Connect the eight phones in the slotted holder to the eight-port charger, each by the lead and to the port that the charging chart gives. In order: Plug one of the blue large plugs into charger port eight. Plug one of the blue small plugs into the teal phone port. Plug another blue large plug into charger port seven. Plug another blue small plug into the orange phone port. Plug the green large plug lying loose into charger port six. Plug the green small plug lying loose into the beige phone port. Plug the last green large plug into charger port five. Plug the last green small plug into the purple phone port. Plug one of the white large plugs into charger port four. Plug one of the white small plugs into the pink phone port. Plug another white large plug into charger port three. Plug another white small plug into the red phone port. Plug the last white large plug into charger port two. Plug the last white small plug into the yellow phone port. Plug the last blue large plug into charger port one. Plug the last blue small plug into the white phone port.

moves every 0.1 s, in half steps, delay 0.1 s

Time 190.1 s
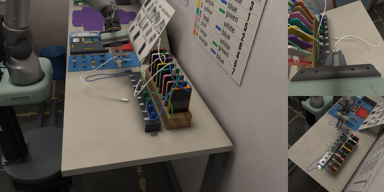C536 R487628483522570432403513482015e402536505

R572530486485490505500
R555520496493496502500
R537510504
R517504505
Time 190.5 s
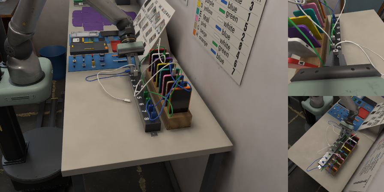C536 R503635479524563426404505472015e419545501

hold
hold
hold
hold
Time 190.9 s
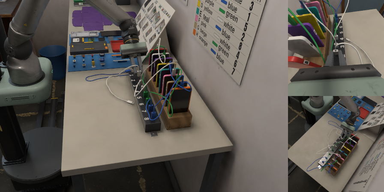C536 R505636480525563426404505472015e421546501

hold
hold
hold
hold
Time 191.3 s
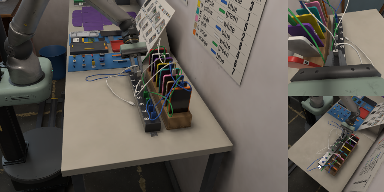C536 R505636480525563426404505472015e421546501

hold
hold
hold
hold
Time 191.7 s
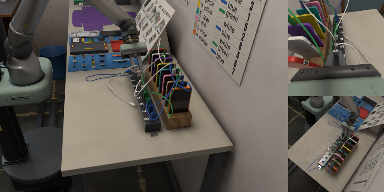C536 R505636480525563426404505472015e421546501

hold
hold
hold
hold
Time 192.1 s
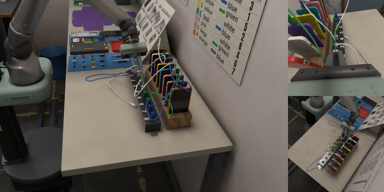C536 R505636480525563426404505472015e421546501

hold
hold
hold
hold
